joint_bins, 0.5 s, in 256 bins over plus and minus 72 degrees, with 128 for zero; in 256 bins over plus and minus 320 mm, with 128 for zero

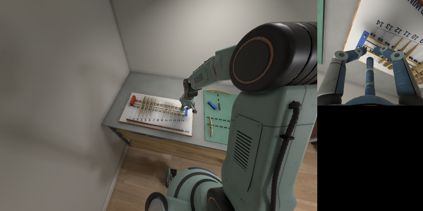R joints -17 31 113 -11 28 -63, 454 124 108, 9 -5 -100, 1 100 -5, 19, tips 0 -18 147, 15 9 147, -15 9 147. Torso joints 319. Base. Camera 37 224 737, 53 11 -84, 20 -98 0

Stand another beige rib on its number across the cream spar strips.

161 123 138 135 117 90 35 128 128 128 128 128 128 128 128 128 128 128 128 128
